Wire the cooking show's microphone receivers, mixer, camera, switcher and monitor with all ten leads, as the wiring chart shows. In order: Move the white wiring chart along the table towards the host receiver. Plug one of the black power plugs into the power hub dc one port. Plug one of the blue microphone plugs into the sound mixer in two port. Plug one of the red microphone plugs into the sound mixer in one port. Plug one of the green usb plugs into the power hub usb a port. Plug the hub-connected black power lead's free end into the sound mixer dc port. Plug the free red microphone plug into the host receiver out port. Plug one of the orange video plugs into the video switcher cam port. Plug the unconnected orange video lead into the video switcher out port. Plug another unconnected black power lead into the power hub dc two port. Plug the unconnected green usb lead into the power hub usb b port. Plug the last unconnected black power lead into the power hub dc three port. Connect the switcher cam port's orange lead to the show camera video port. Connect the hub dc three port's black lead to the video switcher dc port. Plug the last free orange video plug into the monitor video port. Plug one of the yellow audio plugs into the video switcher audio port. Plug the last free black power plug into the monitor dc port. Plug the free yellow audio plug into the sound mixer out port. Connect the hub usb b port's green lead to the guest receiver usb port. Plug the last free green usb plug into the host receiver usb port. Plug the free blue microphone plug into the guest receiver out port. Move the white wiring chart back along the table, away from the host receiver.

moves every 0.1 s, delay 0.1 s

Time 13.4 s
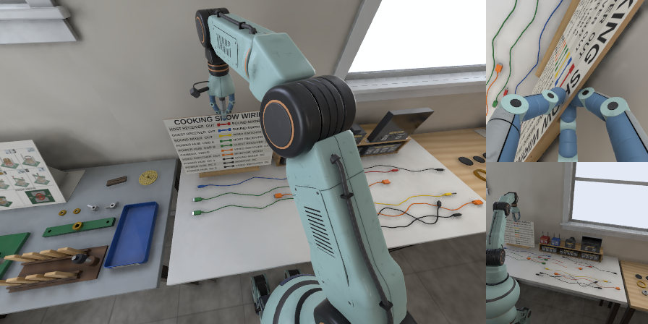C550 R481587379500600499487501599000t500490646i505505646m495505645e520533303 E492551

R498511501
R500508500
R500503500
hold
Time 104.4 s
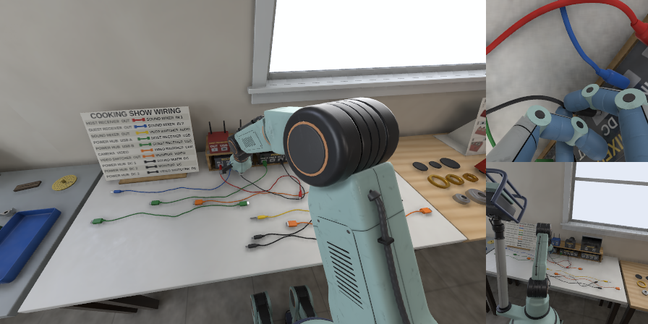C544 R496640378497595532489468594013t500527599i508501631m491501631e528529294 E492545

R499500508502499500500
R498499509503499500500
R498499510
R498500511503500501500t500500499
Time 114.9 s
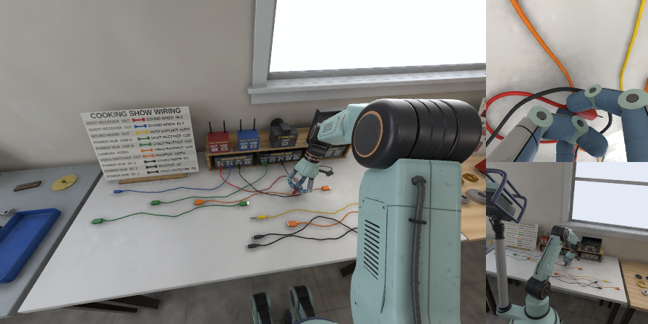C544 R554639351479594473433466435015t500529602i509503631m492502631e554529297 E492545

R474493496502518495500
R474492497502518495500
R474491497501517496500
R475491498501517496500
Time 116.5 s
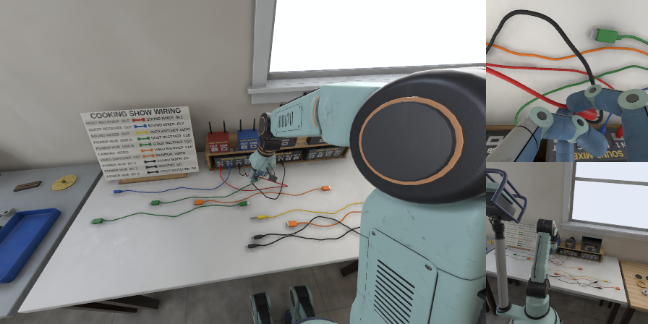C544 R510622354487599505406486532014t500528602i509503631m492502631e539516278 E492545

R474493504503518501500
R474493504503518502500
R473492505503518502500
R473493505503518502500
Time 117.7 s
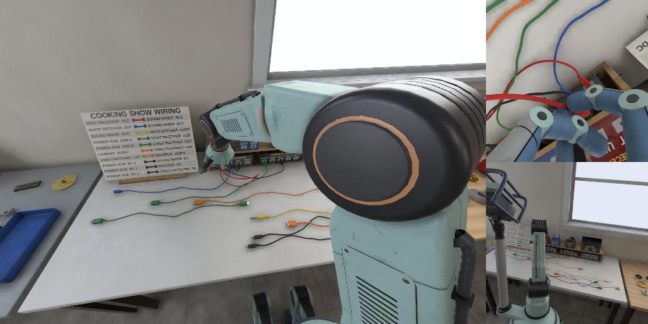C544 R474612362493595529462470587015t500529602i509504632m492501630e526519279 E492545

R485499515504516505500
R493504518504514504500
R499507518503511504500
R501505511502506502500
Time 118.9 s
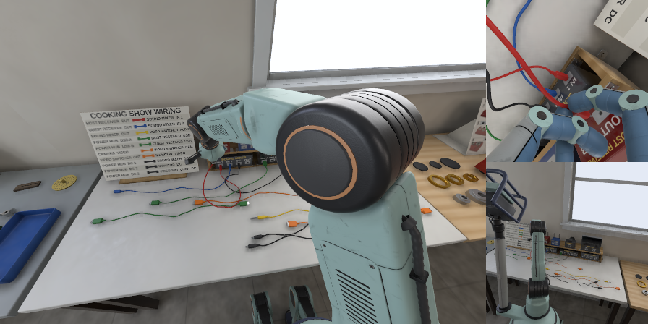C544 R469613370491591540480459589015t500529602i509505632m492501630e524521281 E492545

R500500499504488500500
R500500500504489500500
R500501501502493501500
R501501502
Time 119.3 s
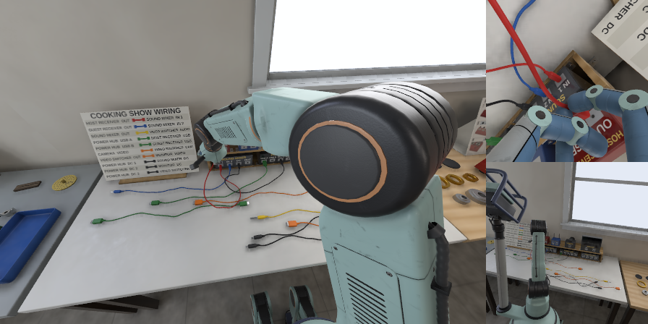C544 R469613370484589543465454582015t500528602i509505632m492501630e526520280 E492545

R501501502
hold
hold
R500500500501500500500
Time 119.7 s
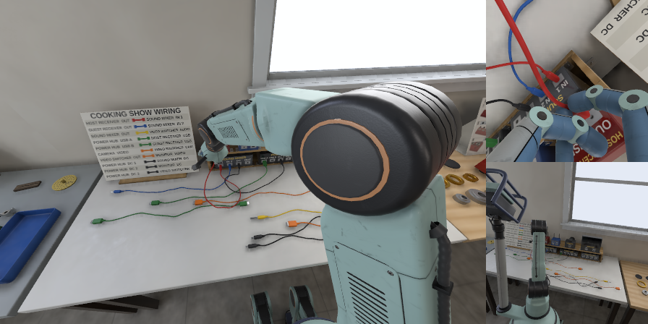C544 R469614371483589543465454581015t500529602i509505632m492501630e526520280 E492545

R500501501
R500502504
R501502506
R501502506
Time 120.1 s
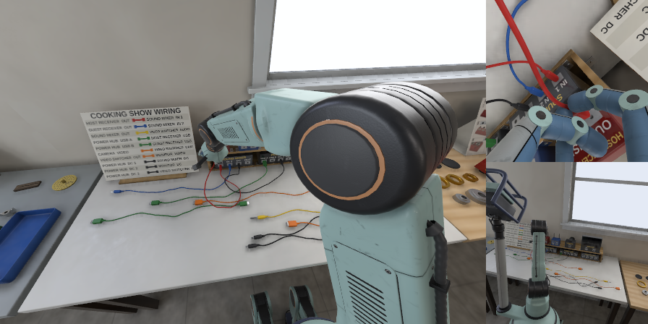C544 R469614372483588543465453581015t500529602i509505632m492501630e526521281 E492545

R501502505
R500501504
R499500504
hold
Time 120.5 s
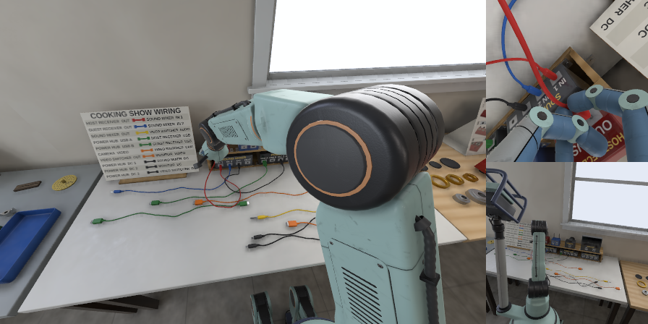C544 R469615374483588543465453581014t500528602i509504631m492500630e526522283 E492545

R500499502
hold
hold
hold
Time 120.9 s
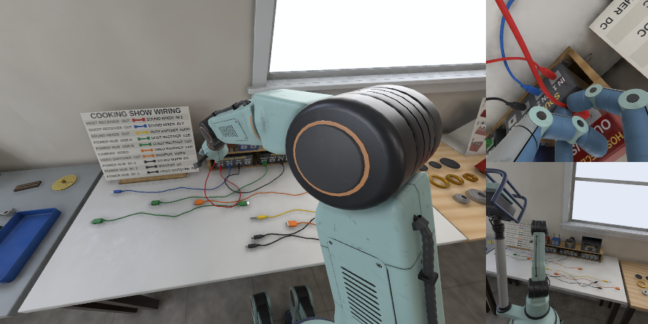C544 R469615374483588543465453581014t500529602i509503631m493500630e526522283 E492545

R500500504500503500500
R499500506499507500500
R499500508498508499500
R499501508497507499500
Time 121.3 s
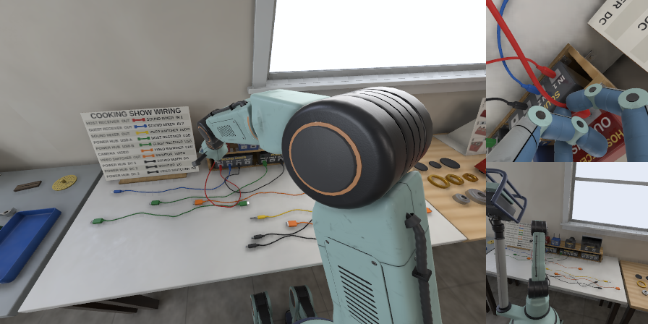C544 R469615376486589543471455584014t500528602i510502631m493499629e524523284 E492545

R499500508497507500500
R498500509498507500500
R498500510498508500500
R499500510498508500500t500499498
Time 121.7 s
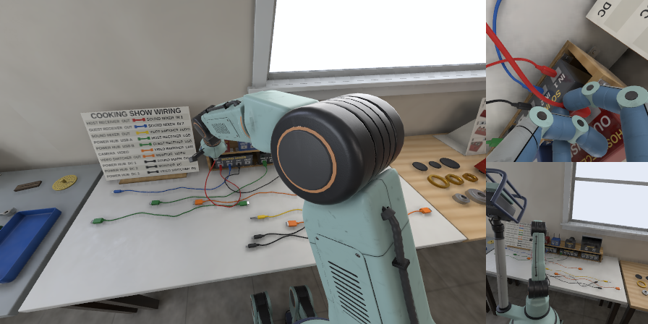C544 R469615378491591541480458589015t500529602i510498629m493496628e522526287 E492545

R499500511498507500500i493506500
R499501510498507500500t500500499
R499501509i494505500m506505499
Rt500500501m506506499
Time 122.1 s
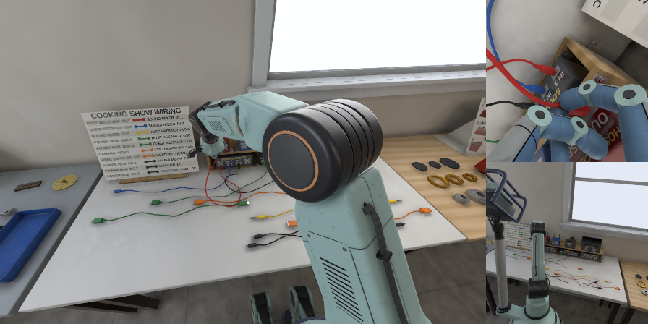C544 R469615380495592539488461591017t500528600i510495628m492494627e520528289 E492545

R500501503t500500502
R501501498
R501501495
R501501493
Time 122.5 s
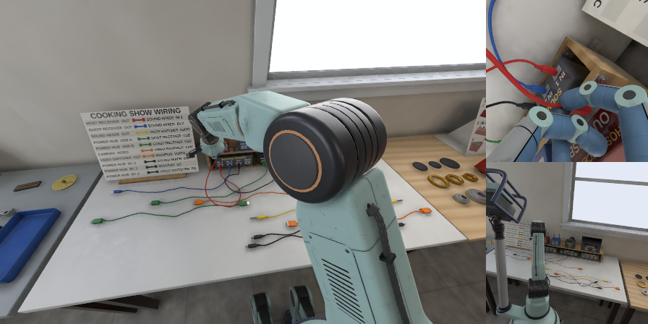C544 R469615378495592539488460591014t500528602i510499630m492498629e521527287 E492545

R501501495t500499497
Ri494501498
Rt500500498m507500496
Ri494501497m507501496
R500500499t500490514i500503501m498504502
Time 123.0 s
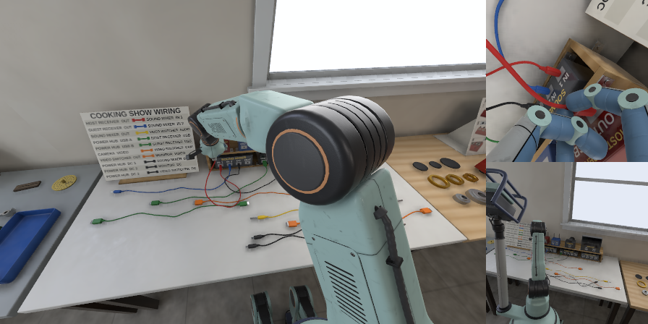C544 R469615376495592539488460591014t500528600i510502631m492502631e521526286 E492545

R500500498t500463531i503506502m494506503
R500500497i504506502m494507503
R500500496t500473518m494506502
R501497496499500500500t500482508i501502500m499502500
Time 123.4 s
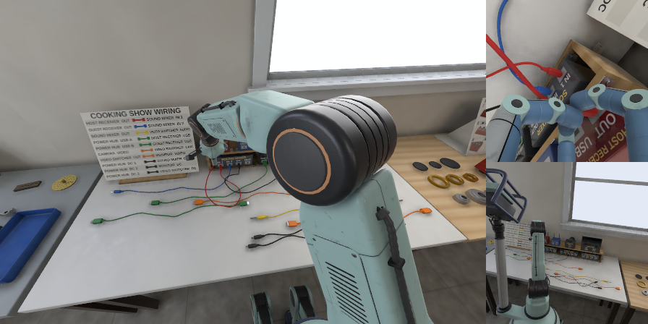C544 R469615375495592539488460591005t500498627i513508633m487508633e521525285 E492545

R501489494498496499500t500485506i500499499m501499499
R502481490498492499500t500487505m502498499
R503481483498487498500t500495502
R502486477497483498500t500503499i499499500
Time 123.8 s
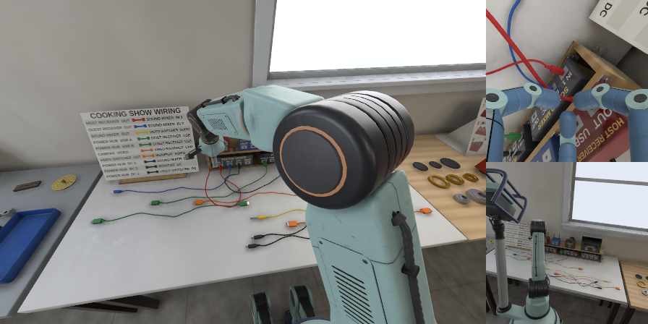C544 R470609371493593537480463591017t500480634i513508632m487508633e524521281 E492545

R495497476496482498500t500505498
R488506479497482498500
R483510480497482499500t500502499
R481511480497481500500
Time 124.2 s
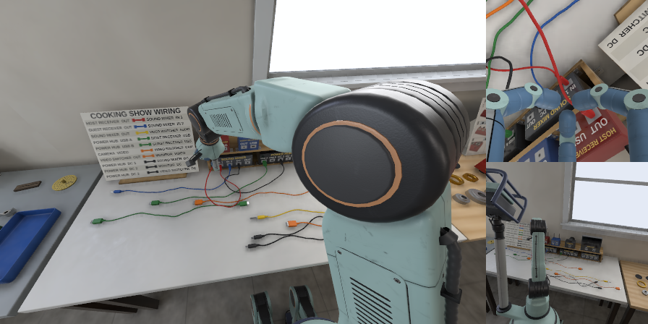C544 R467609361486594530455467583013t500485633i512507632m488508633e526519278 E492545

R480510480498481500500t500501500
R479509479498482500500
R479509479498482500500
R480510480499481501500
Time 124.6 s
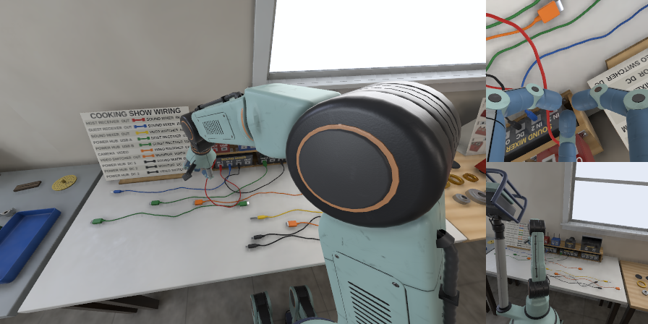C544 R457613352479595522433470568013t500486633i512507632m488508633e523520278 E492545

R481511481499481502500
R482512483499482502500
R483515484500482502500
R485518485501481502500
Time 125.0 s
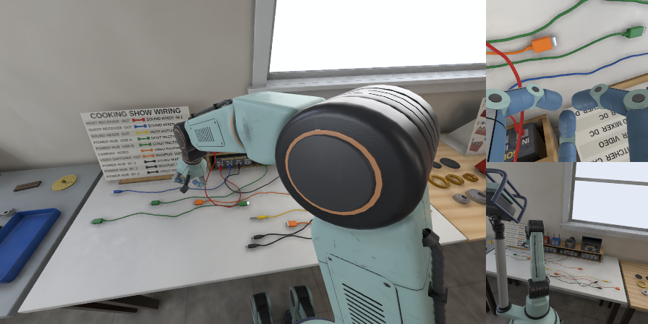C544 R449618344472595514417469547013t500486633i512507632m488508633e521521279 E492545

R488521488501481503500
R491525492500482503500
R493531495501482503500
R494533496502483504500
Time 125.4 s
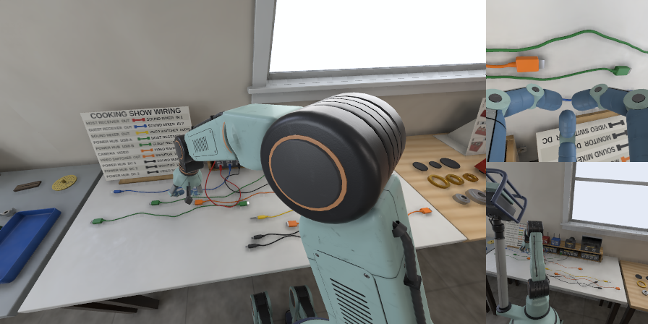C544 R444628339466594506409465522013t500486633i512507632m488508633e517525283 E492545

R496529497502486503500
R499523499501490502500
R500513500
hold
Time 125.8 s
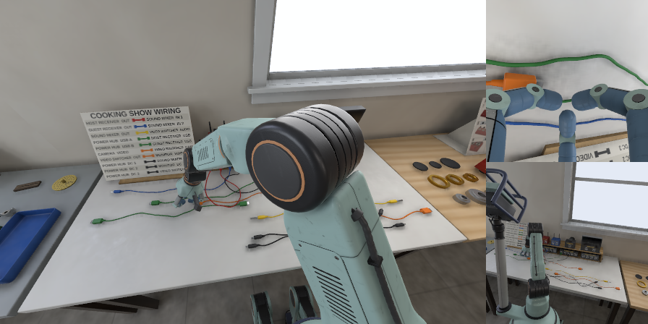C544 R442640338461592502408461504013t500486633i512507632m488508633e515529287 E492545

hold
hold
Rt500506504
Rt500509503
Rt500515495
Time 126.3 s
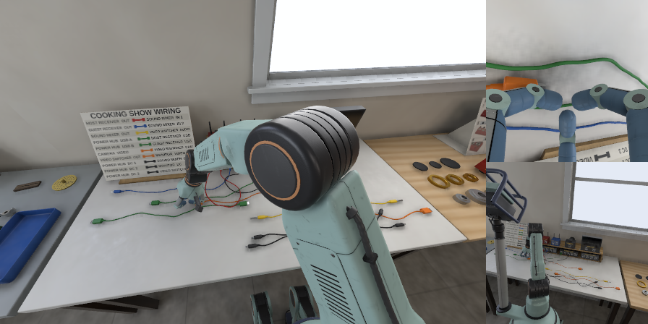C544 R442640338461592502408461504011t500488635i512507632m488508633e515529287 E492545

Rt500517490
Rt500517489
Rt500515488
Rt500515487
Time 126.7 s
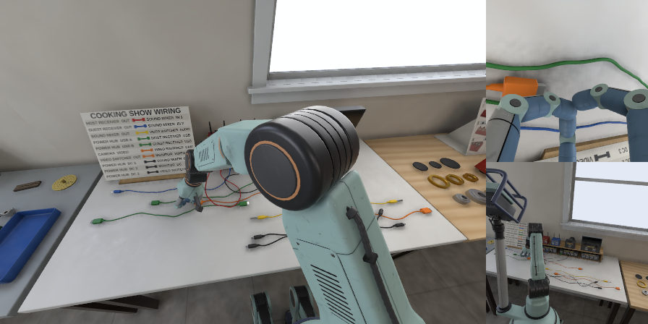C544 R442640338461592502408461504009t500507627i513508633m487508633e515529287 E492545

Rt500513486
Rt500512485
Rt500510486
Rt500506490
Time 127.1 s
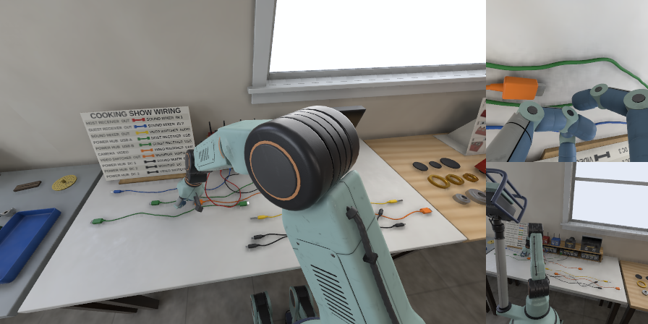C544 R442640338461592502408461504019t500524609i512507633m488508633e515529287 E492545

hold
R502500500
R512500501
R523500503
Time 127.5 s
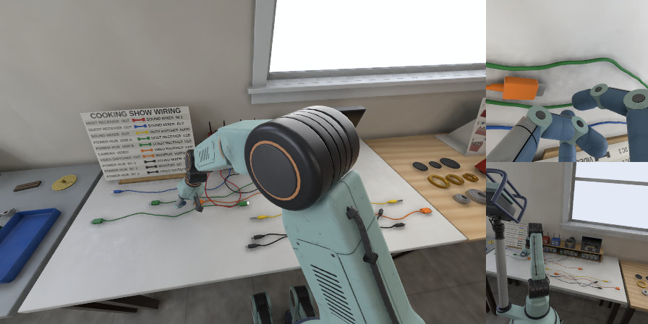C544 R443640338461592502408461504022t500528601i512507633m488508633e516529287 E492545

R529500504t500500501
R529500504
R523500503t500499498
R516500503
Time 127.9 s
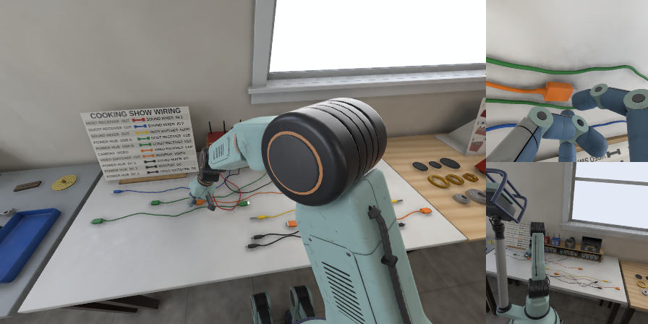C544 R455640339461592502408461504022t500528602i512507633m488508633e522526286 E492545

R509501502
hold
hold
hold
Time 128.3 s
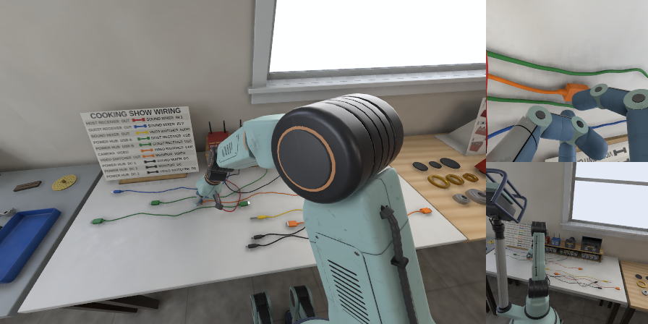C544 R458640340461592502408461504021t500527599i512507633m488508633e523525286 E492545

R501500500t500501501
R503502500t500501502
R504504500t500501502
R504504500
R504504501t500499498
